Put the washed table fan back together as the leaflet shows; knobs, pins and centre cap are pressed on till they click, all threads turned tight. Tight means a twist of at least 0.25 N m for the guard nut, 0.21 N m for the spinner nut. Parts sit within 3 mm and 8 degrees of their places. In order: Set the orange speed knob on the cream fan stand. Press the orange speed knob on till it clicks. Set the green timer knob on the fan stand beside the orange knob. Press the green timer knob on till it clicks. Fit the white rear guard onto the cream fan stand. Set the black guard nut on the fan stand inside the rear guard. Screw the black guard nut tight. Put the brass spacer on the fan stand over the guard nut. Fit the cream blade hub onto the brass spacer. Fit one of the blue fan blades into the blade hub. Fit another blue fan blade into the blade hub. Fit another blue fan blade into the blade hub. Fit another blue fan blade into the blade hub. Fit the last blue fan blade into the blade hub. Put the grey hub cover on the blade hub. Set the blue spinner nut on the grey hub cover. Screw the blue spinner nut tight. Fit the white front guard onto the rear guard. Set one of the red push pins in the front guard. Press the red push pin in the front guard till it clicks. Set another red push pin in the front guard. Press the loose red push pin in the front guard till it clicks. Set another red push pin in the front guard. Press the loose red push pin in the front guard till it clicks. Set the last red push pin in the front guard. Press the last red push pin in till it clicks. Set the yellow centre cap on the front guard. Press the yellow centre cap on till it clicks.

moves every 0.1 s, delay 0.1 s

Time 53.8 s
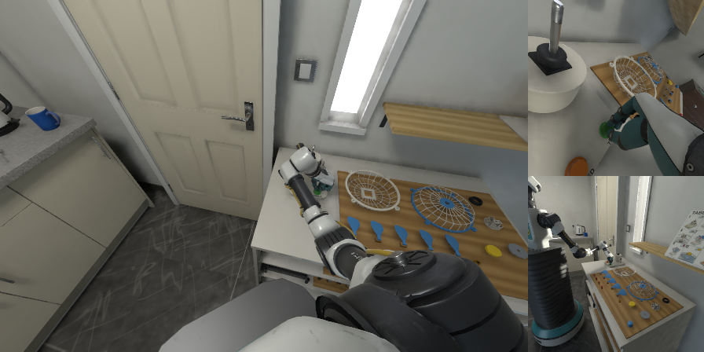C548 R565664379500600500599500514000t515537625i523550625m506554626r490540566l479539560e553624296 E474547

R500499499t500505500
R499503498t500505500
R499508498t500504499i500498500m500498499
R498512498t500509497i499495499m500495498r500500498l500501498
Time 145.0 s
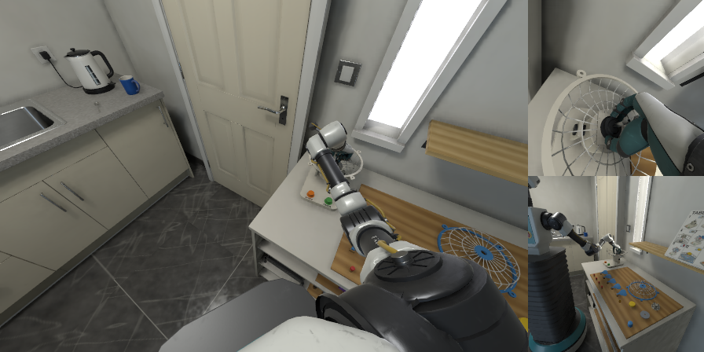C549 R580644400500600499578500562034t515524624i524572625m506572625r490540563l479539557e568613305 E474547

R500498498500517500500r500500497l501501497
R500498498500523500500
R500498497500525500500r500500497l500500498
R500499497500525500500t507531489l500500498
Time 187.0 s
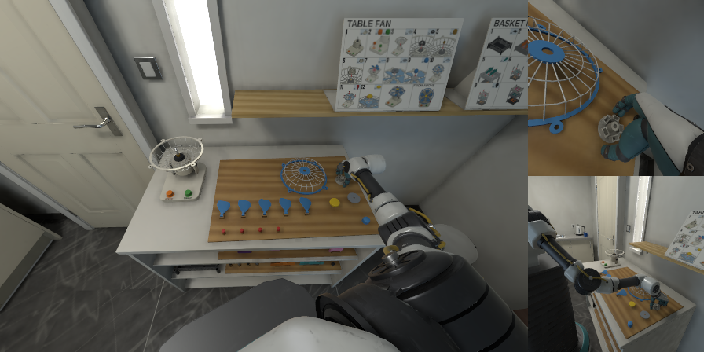C548 R598672399500600500495500600064t515507624i524586625m507586625r490540566l479539559e589607297 E474547

hold
R499498499500499500500t500505500i500495500m500495500
Rt500504500i500495500m500495500
Rt500504500i500495500m500495500
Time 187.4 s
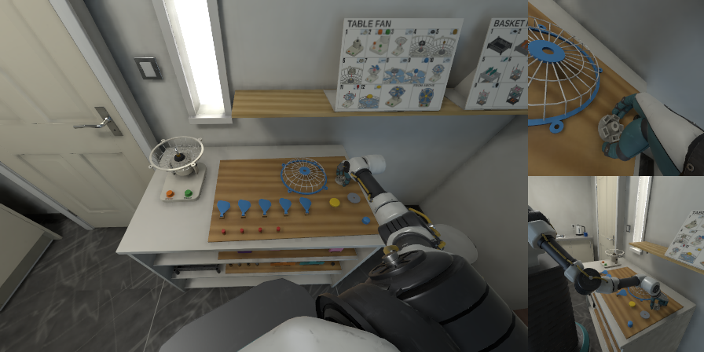C548 R598672400500600500494500600053t515513625i523580625m506580625r490540566l479539559e588607297 E474547

Rt500504500i500495500m500495500
Rt500504500i500495500m500495500
Rt500504500i500495500m500495500
Rt500504500i500495500m500495500
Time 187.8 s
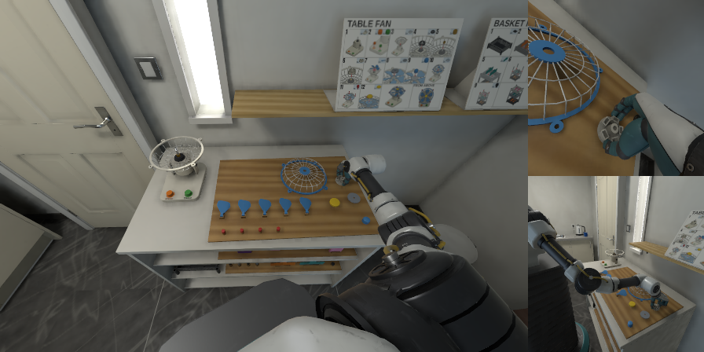C548 R598672400500600500494500600043t515516625i524574625m506574625r490540566l479539559e589607298 E474547

Rt500502500i500499500m500499500
Rt500508499i500498500m500498499r500500499l500500499
Rt501514498i499496499m500496498r500500497l500500497
Rt501515497i499494499m500494498l501500497
Rt501515497i499491498m500491498r500500497
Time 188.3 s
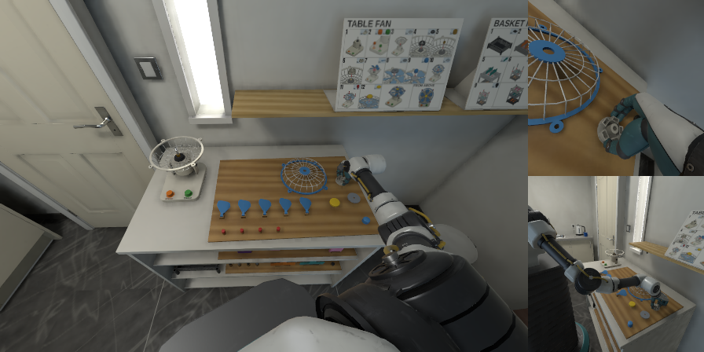C548 R598672400500600500494500600040t515519624i523573625m506573625r490540563l479539557e588607297 E474547

Rr500500497l501501498
Rl501500498
Rt501510499i500494499m499495499r500500497l500500498
Rl500500498
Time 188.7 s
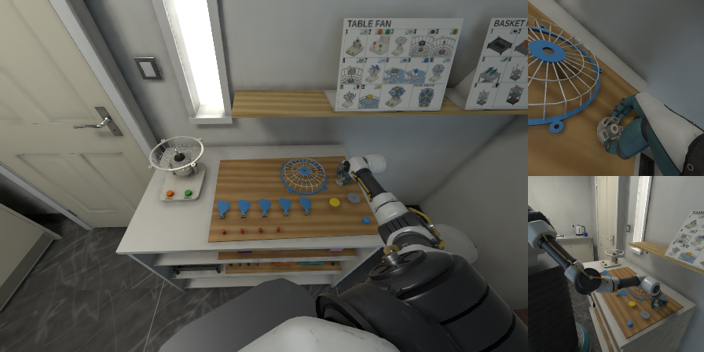C548 R598672400500600500494500600039t515518624i524572625m507572625r490540561l479539555e589607297 E474547

Rr500501497l500500498
Rt501511498m500495499l500501498
R500497498
Rr500501498
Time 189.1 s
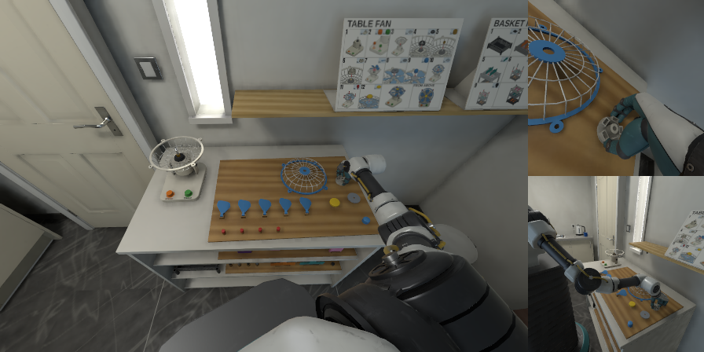C548 R598672400500600500494500600038t515519624i525573625m506571625r490541558l479540552e589607297 E474547

hold
R499497499i498493499m501498499l500501499
Rr499501499
hold
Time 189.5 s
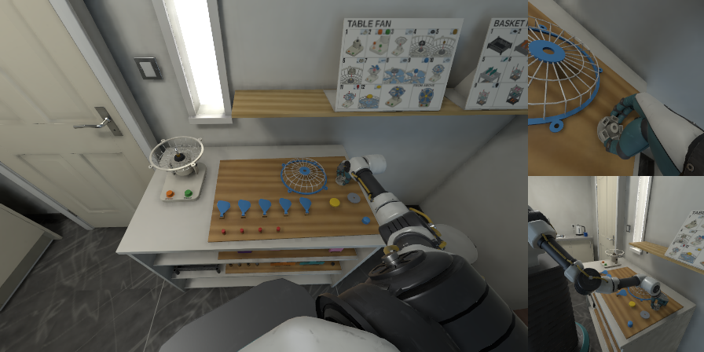C548 R598672399500600500494500600038t515519624i524573625m506570625r490542556l478541551e589606297 E474547

R499493499
R499485499
R499474499
R499464498
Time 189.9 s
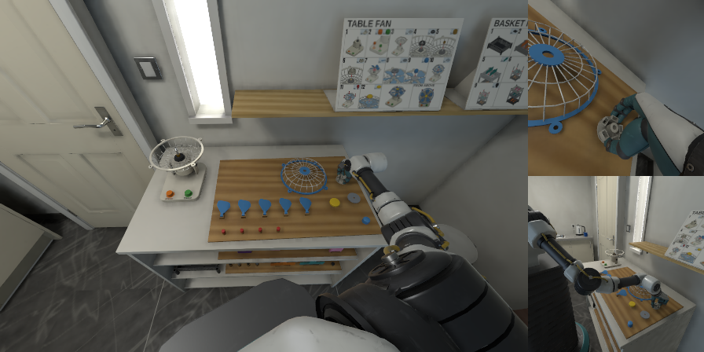C549 R598668400500600500494500600038t515519624i524574626m506570625r490542556l478541551e591605296 E474547

R492456496
R480452492500501500500
R466452488
R456455485500502500500t502511498i498491498m500497499r500501500l500501500
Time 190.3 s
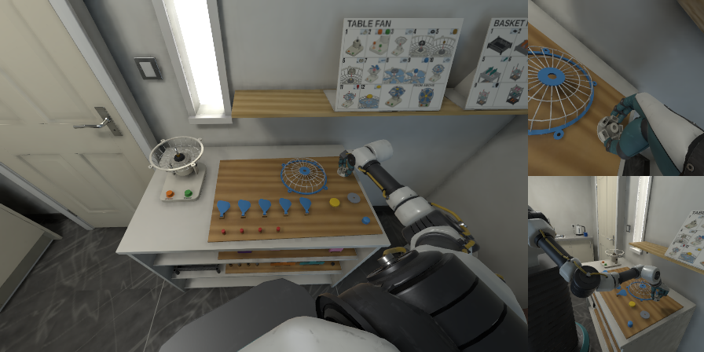C549 R594653398500600500495500600038t515519624i524574626m506570625r490542556l478541551e598600294 E474547

R450458484t502512498i498490498
R448459484t502514498m500496499
R449459484500501501500
R449458484500502501500
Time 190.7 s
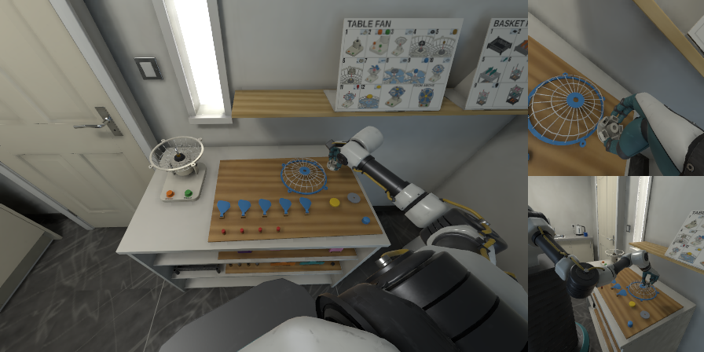C548 R574636392500600501496499600037t515520624i524573625m506570625r490543556l478542551e604594291 E474547

R450459484i499490498
R450459484499502500500
R454463485
R461469488499501500500
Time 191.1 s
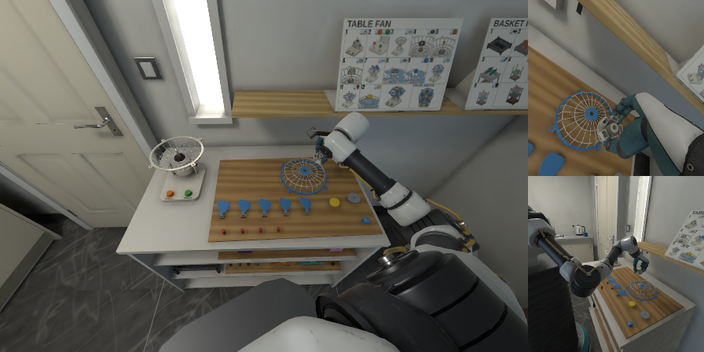C548 R556621386499600500499500600037t515520624i524573625m506570625r490543556l478542551e594603296 E474547

R473479492
R486488495t501509499i498492499m501499500
hold
hold
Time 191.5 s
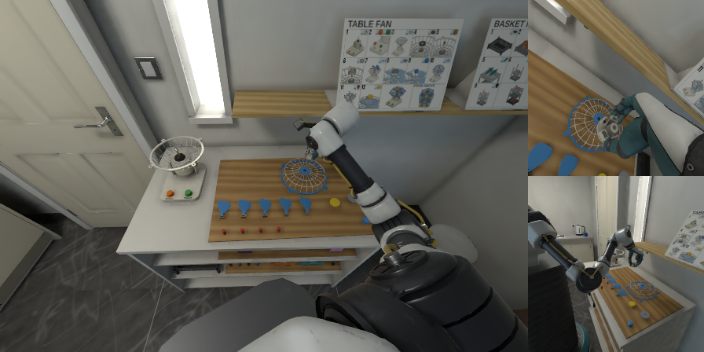C548 R549616384500600500499500600038t515519624i524573626m506570625r490543556l478542551e586608299 E474547

hold
hold
hold
R498499500
hold
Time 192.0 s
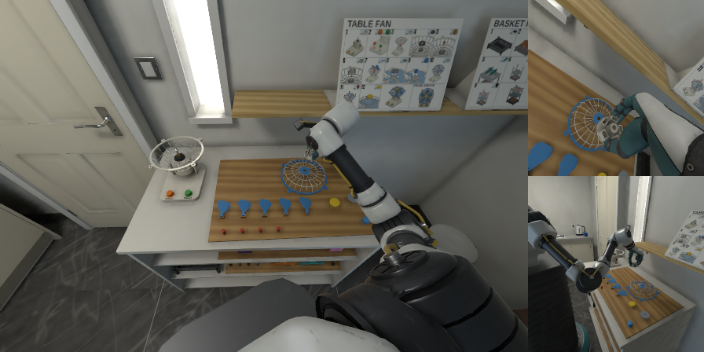C548 R549616384499600500499500600038t515519625i523573626m506570625r490543556l478542551e586608299 E474547

hold
hold
B501501501
B504506509
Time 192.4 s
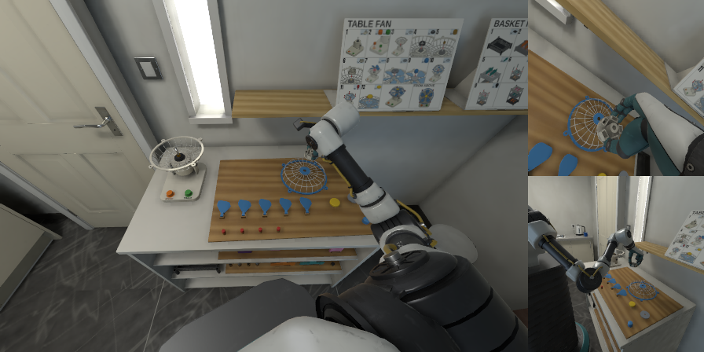C548 R549616384499600500499500600038t515519625i523573626m506570625r490543556l478542551e585608299 E474547

B511515524
B519527542
B525537557
B528543566
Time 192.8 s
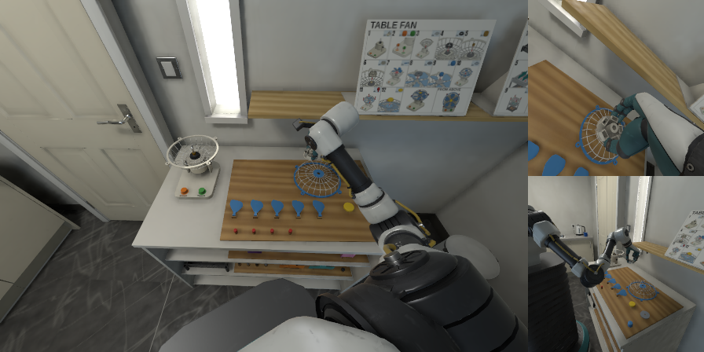C548 R547616384499600500499500600038t515519625i523573626m506570625r490543556l478542551e581609300 E474547

B530545571
B529544569
B526539562
R503499498 B521531549
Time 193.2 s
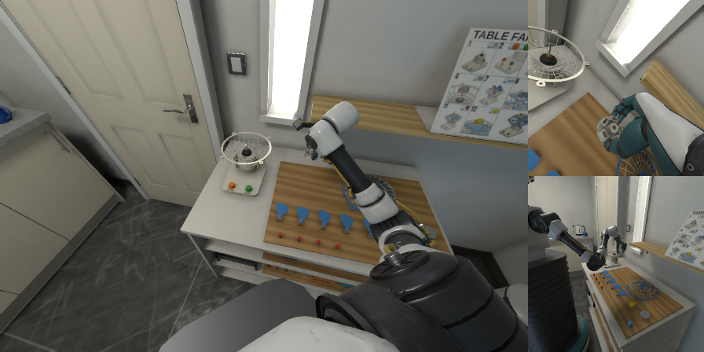C549 R550616383500600499499501600038t515519625i523573626m507570625r490543556l478542551e587608298 E474547

B514520532
B506509514
R504498498
hold
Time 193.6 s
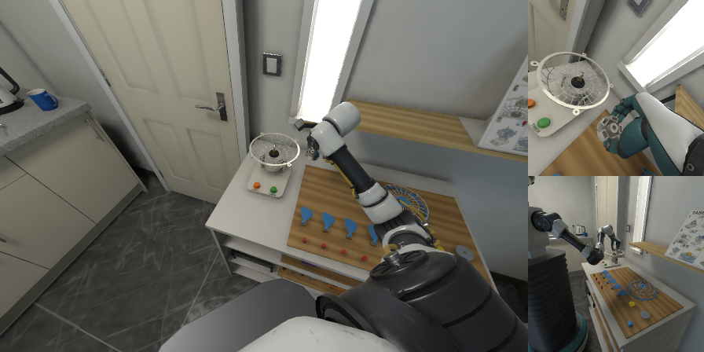C549 R551616384500600500499500600038t515519625i523573626m507570625r490543556l478542551e589607298 E474547

hold
hold
hold
hold
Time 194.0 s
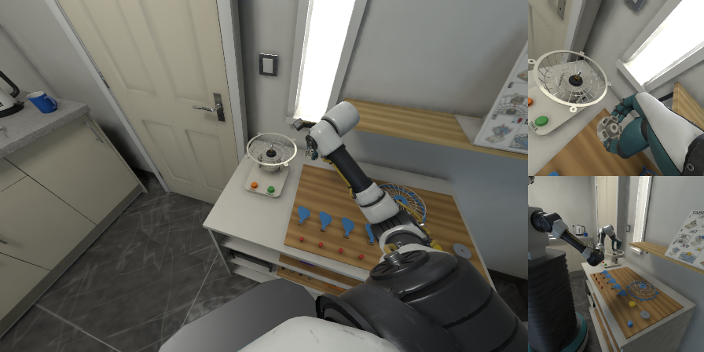C548 R549616384499600500499500600038t515519625i523573626m507570625r490543556l478542551e585608299 E474547

hold
hold
hold
hold
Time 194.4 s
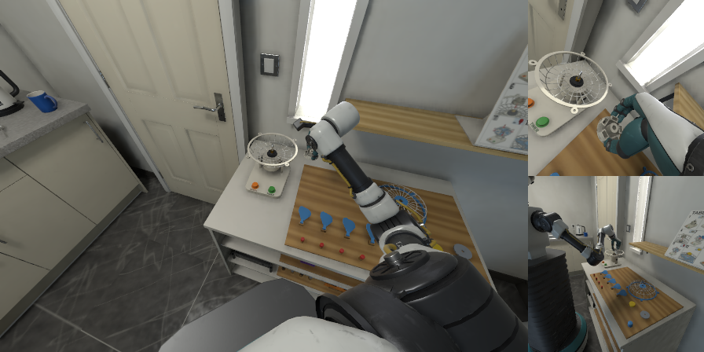C548 R549616384499600500499500600038t515519625i523573626m507570625r490543556l478542551e585608299 E474547

hold
R489500509
R478503520500501500500
R465506531
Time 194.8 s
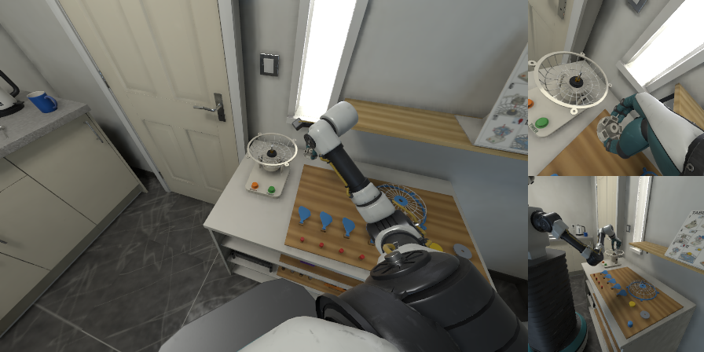C548 R546617387499600500500500600038t515519625i523573626m507570625r490543556l478542551e576612302 E474547

R458507537500502500500t502511498i499491498m500498500
R454508541t502513498i499490498
R453508542501501499500t502514497m500497499
R454508541501501499500m500497499
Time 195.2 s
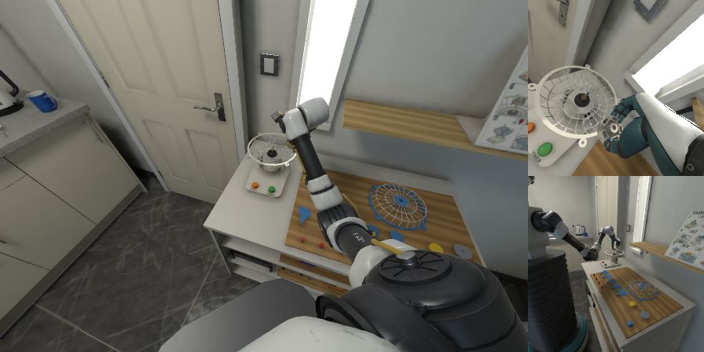C549 R533620399499600499501501600037t515519625i524573626m506570625r490543556l478542551e554614309 E474547

R456507539
R462505534501502500500
R470504527
R483501516
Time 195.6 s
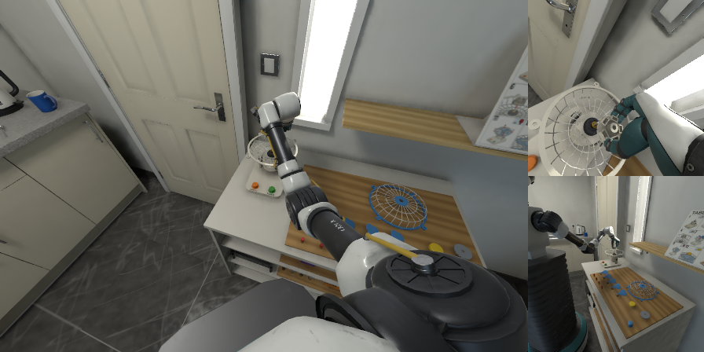C549 R516624415499600499503501600037t515520624i524573626m506570625r490543556l478542551e530604317 E474547

R493500506
Rt501511498m500498500
Rt501509499i499492498m500499500
hold
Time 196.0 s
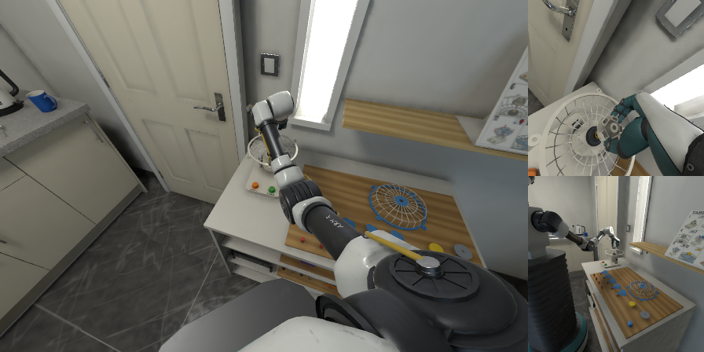C549 R514624416499600500503500600037t515519624i524573626m506570625r490543556l478542551e528602318 E474547

hold
hold
R501498499
hold
hold
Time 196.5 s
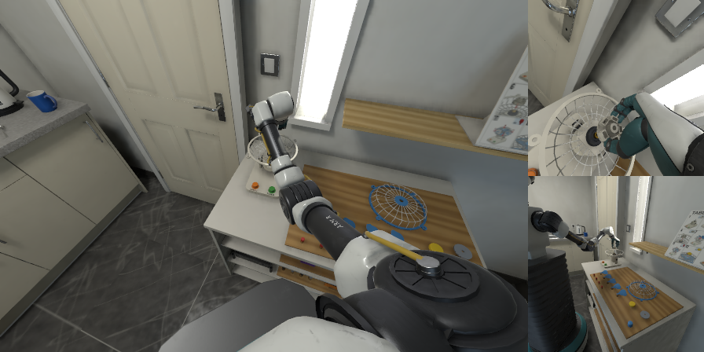C549 R514624417499600500503500600038t515519625i524573625m506570625r490543556l478542551e529602318 E474547

hold
R500504497500505499500
R500510497500509499500
R499513496500509500500
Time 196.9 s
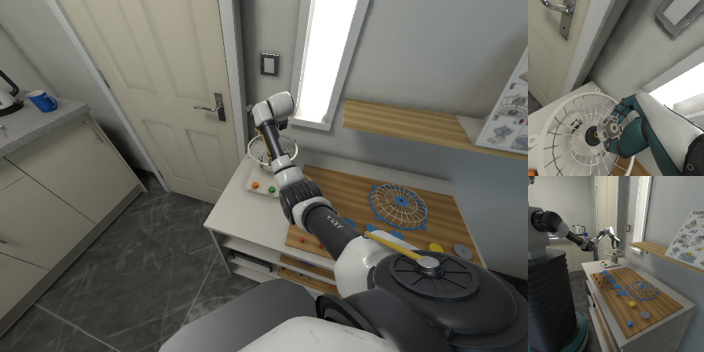C549 R515625416500600500506500600038t515519625i524573625m506570625r490543556l478542551e528603318 E474547

R499509498501505500500
R500506498501502500500
R500505499
hold
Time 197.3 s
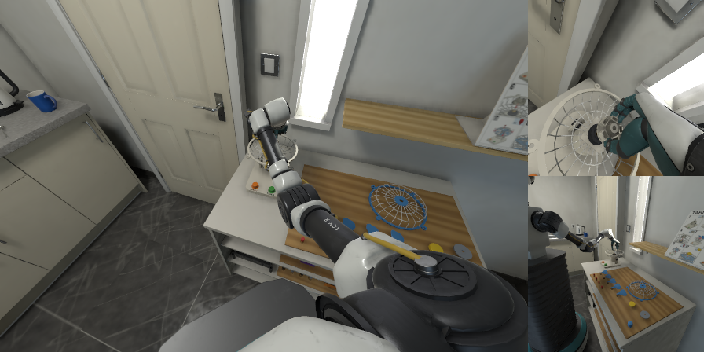C549 R515629416500600500513500599037t515519625i524573625m506570625r490543556l478542551e527604317 E474547

hold
hold
R500507498
R500516498
R500521498
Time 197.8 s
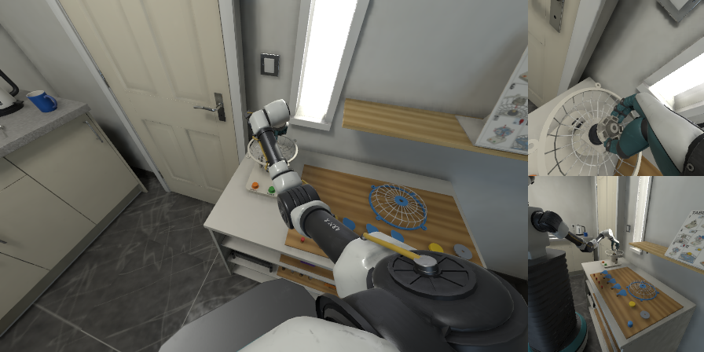C549 R515631416500600500513500599037t515519625i524573625m506570625r490543556l478542551e527605316 E474547

R499517499
R499509498
hold
hold
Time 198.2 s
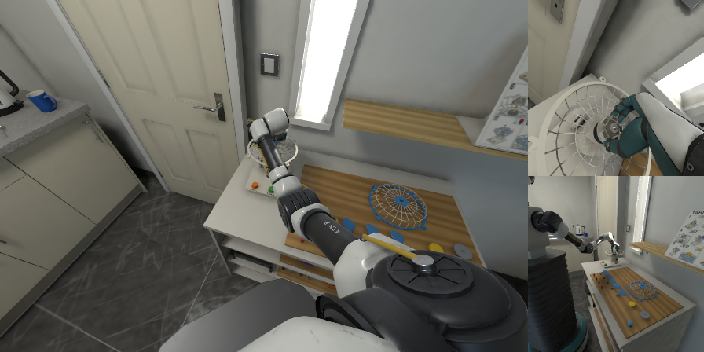C549 R515638416500600500513500599037t515519625i524573625m506570625r490543556l478542551e528607315 E474547

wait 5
Rt501505499i499496499
Rt500499500i500499500m500499500
Rt500498500i500502500m500502500
Rt500496500i500504500m500505500
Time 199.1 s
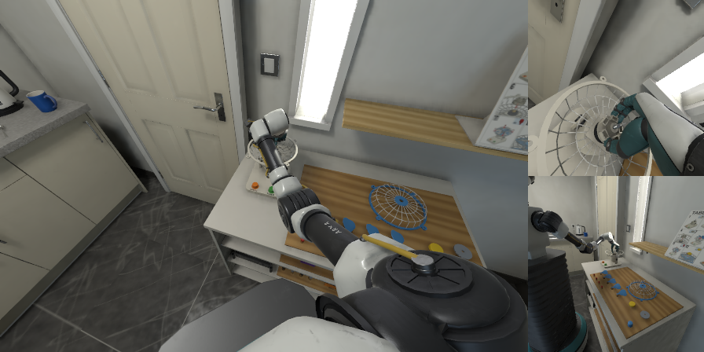C549 R514638416500600500513500599039t515519624i524575625m506570626r490543556l478542551e528607315 E474547

Rt500490500i500510500m500514500r500499502l500499501
Rt500486500i500513500m500516500r500500504l501498505
Rt500492500i500508500m500511500r500498506l500499503
Ri500502500r500499503l501498505
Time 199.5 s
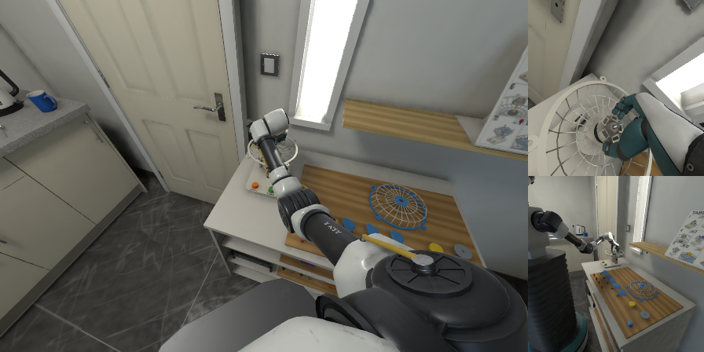C549 R514638416500600500513500599059t515510625i524584626m506583626r490542558l478541553e528607315 E474547

Rr500497504l501499504
Rt500501500r500498503
R500491498m500499500r500499503
R500479498r500500502l500500502
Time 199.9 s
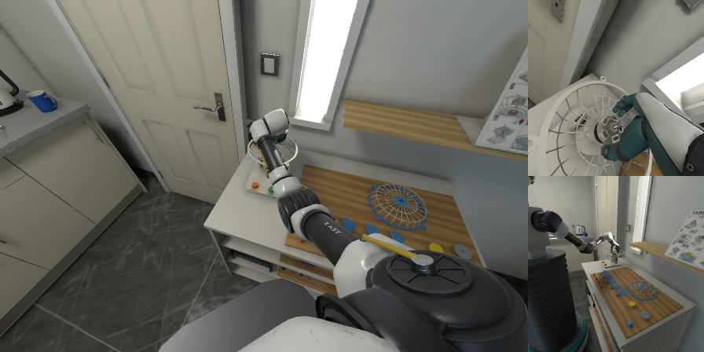C549 R514638416500600500513500599065t515507625i524586626m506587626r490539564l479539558e528607315 E474547

R500468499
R500465499r500501501
R499471499
R499484498
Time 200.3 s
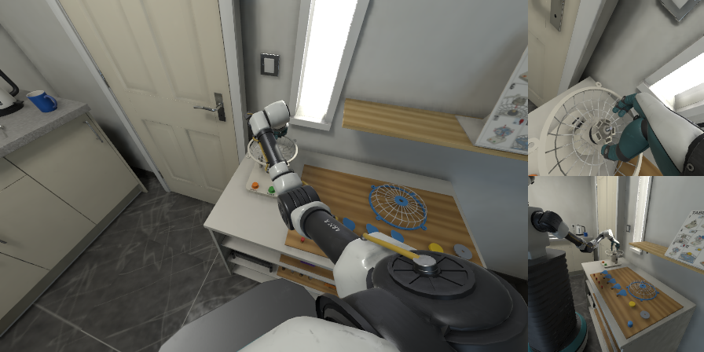C549 R515628416500600500513500599064t515507625i524586626m506586626r490540566l478539560e527604317 E474547

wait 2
R500498499
hold
Rt500498500i499503500m500495498
Rt500492501i496510501m499481490
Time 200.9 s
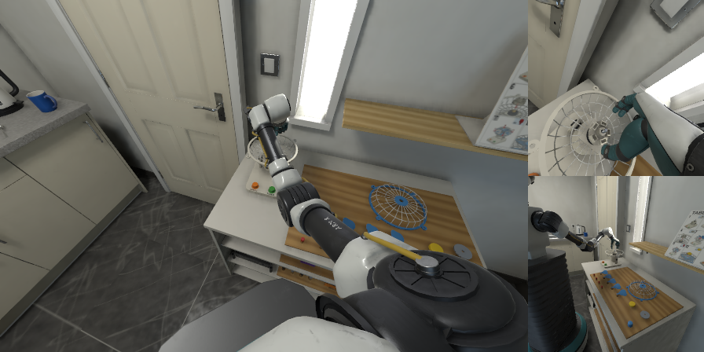C549 R515626416500600500513500599064t515507625i524586626m506586626r490540566l478539560e527603317 E474547

Rt500485500i493516500m499462470
Rt500484498i493515498m500465456
Rt500489498m501480462
Rm501494479
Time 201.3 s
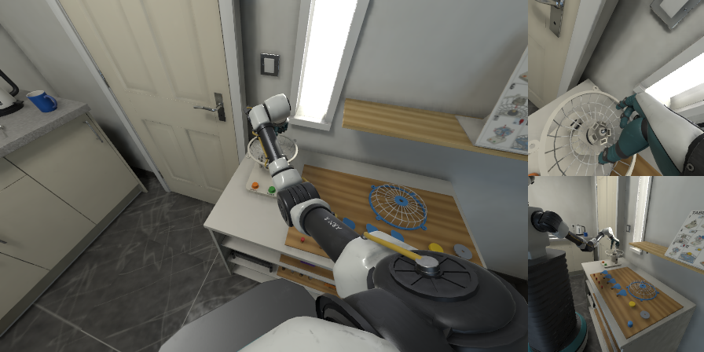C549 R515626416500600500513500599068t515492624i517604625m505546588r490540566l478539560e527603317 E474547

Rm501499492
hold
R500497496500499500500t500505501i499495501m500500499
R505494485500493500500t500515501i499489502
